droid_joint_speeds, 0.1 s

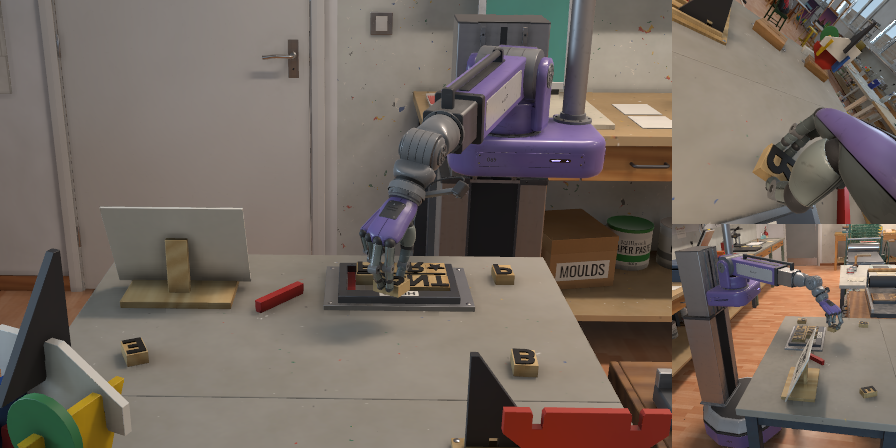R joints 22 85 69 -8 -47 13, 663 -256 84, 2 0 -100, 85 -53 2, 32, tips 14 23 122, 24 70 123, 7 71 123, -8 29 64, -17 31 57. Torso joints 710. Base. Camera 2012 -267 673, -94 -6 -34, -6 100 0

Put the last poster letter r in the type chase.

[-0.27, 0.00, 0.060, -1.04, -0.82, 2.08, 0.81, 0.000, 0.000, 0.000, 0.000, 0.000, 0.000, 0.000, 0.000, 0.000, 0.000, 0.000, 0.000, 0.000, 0.000, 0.000, 0.000, 0.000, 0.000, 0.00]
